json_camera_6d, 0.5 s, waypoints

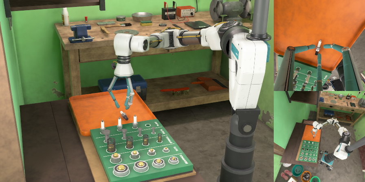R -60 67 1682, -2 95 32, 99 -3 14, 35, tips 0 -24 199, 21 12 199, -20 12 199. Base. Camera 825, -1 -91 -41
{"arm": {"position": [-0.060, 0.067, 1.682], "rotation": [-0.144, -0.316, 0.938, 0.989, -0.032, 0.141], "gripper": 0.035, "thumb": [0.000, -0.024, 0.199], "index": [0.021, 0.012, 0.199], "middle": [-0.020, 0.012, 0.199]}, "base": [0.000, 0.000, 0.000]}

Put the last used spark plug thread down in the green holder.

{"arm": {"position": [-0.063, 0.072, 1.691], "rotation": [-0.393, -0.382, 0.836, 0.919, -0.164, 0.357], "gripper": 0.035, "thumb": [0.000, -0.024, 0.199], "index": [0.021, 0.012, 0.199], "middle": [-0.020, 0.012, 0.199]}, "base": [0.000, 0.000, 0.000]}
